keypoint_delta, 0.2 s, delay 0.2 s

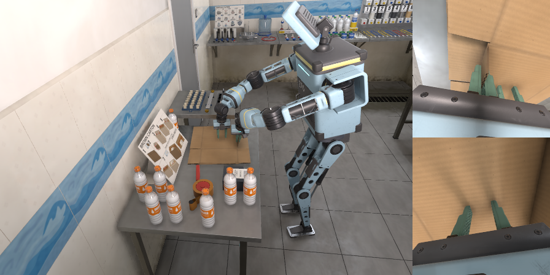R 40 1019 1515, -1 100 0, 100 1 4, 39. L 141 996 1425, -10 96 26, -99 -11 2, 4. Base. Camera 1044, -4 56 83, 100 7 0

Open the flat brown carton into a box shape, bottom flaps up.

R513428503470494491496504494 L500502500507501499498499499 B500500500
